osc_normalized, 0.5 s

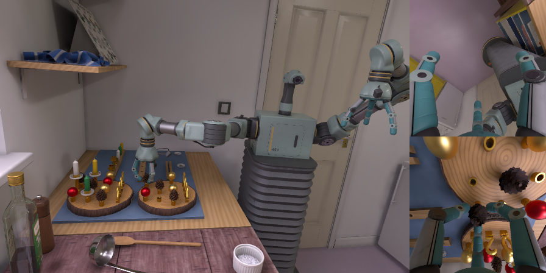R 290 -636 85, 0 0 -100, 92 -39 0, 36, tips 0 -25 147, 23 14 147, -22 13 146. L 421 165 418, 0 0 -100, 0 -100 0, 142, tips 0 82 147, 71 -41 147, -71 -41 147. Base. Camera 1285 -412 568, -96 1 -27, -1 100 8

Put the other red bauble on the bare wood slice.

[-0.005, -0.002, 0.154, 0.000, 0.000, 0.000, 0.30, 0.000, -0.045, 0.000, 0.033, 0.018, 0.001, -0.033, 0.018, 0.000, 0.000, 0.000, 0.000, 0.000, 0.000, 0.000, -1.00, 0.000, 0.000, 0.000, 0.000, 0.000, 0.000, 0.000, 0.000, 0.000, 0.000, 0.000, 0.000]
